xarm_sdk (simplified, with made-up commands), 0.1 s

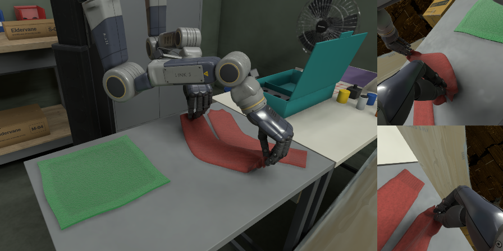R 567 -270 875, 0 0 -100, 99 -15 0, 0, tips 15 40 125, 22 51 126, 3 48 126, -13 47 122, -28 49 109. L 327 -113 876, 0 0 -100, -53 85 0, 0, tips 14 -42 125, 22 -52 126, 4 -52 126, -13 -47 122, -28 -49 109. Base. Camera 502 -849 1262, -21 84 -49, 97 26 3
right.set_servo_cartesian([566.7, -270.2, 875.2, -179.8, 0.0, 81.2])
right.set_gripper_position(0)
right.move_thumb(14.7, 40.0, 125.0)
right.move_index(21.9, 50.9, 125.9)
right.move_middle(3.5, 48.2, 126.0)
right.move_ring(-12.5, 47.1, 122.0)
right.move_little(-27.6, 49.3, 109.1)
left.set_servo_cartesian([327.4, -113.3, 876.3, -179.9, -0.1, -147.7])
left.set_gripper_position(0)
left.move_thumb(13.7, -42.2, 125.1)
left.move_index(22.3, -52.3, 126.3)
left.move_middle(4.0, -52.2, 126.5)
left.move_ring(-12.7, -47.3, 121.8)
left.move_little(-27.6, -48.9, 109.0)
base.move(0.0, 0.0, 0.0)

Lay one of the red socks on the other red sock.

right.set_servo_cartesian([568.4, -268.7, 875.3, -179.8, 0.0, 81.2])
right.move_thumb(21.3, 83.0, 97.8)
right.move_index(17.9, 24.4, 111.9)
right.move_middle(5.8, 34.6, 117.6)
right.move_ring(-12.5, 47.1, 122.1)
right.move_little(-27.5, 49.3, 109.1)
left.set_servo_cartesian([328.3, -111.1, 876.8, -179.9, -0.1, -147.8])
left.move_thumb(21.3, -86.4, 98.8)
left.move_index(18.0, -26.3, 113.2)
left.move_middle(4.7, -37.8, 118.5)
left.move_ring(-12.6, -47.4, 121.7)
left.move_little(-27.6, -49.3, 109.1)
